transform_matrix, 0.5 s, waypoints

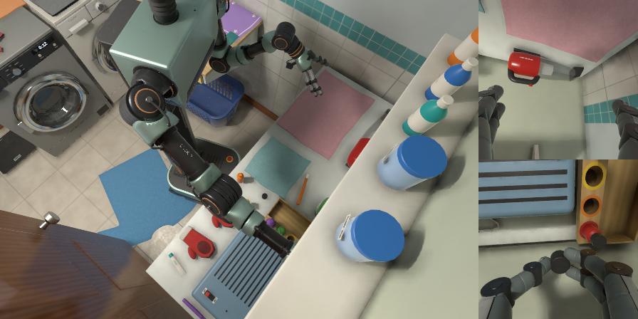R 670 -464 1008, 18 0 -98, 33 94 6, 13, tips 0 -16 145, 12 15 146, -12 15 146. L 520 240 1146, 76 0 -64, -1 100 0, 126, tips 0 75 145, 12 -74 147, -12 -74 147. Base. Camera 444 -526 2033, -12 35 -93, 94 33 0
right matrix: -0.927 0.327 0.181 0.670 0.332 0.943 -0.005 -0.464 -0.172 0.056 -0.984 1.008; gripper: 0.013; thumb: 0.000 -0.016 0.145; index: 0.012 0.015 0.146; middle: -0.012 0.015 0.146
left matrix: -0.645 -0.006 0.765 0.520 -0.004 1.000 0.004 0.240 -0.765 0.000 -0.645 1.146; gripper: 0.126; thumb: 0.000 0.075 0.145; index: 0.012 -0.074 0.147; middle: -0.012 -0.074 0.147
base: 0.000 0.000 0.000

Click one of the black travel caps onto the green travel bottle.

right matrix: -0.935 0.341 0.097 0.579 0.343 0.939 0.008 -0.376 -0.088 0.041 -0.995 0.992; gripper: 0.000; thumb: 0.000 0.003 0.137; index: 0.012 0.003 0.141; middle: -0.012 0.001 0.140
left matrix: -0.644 -0.005 0.765 0.520 -0.004 1.000 0.004 0.240 -0.765 0.000 -0.644 1.147
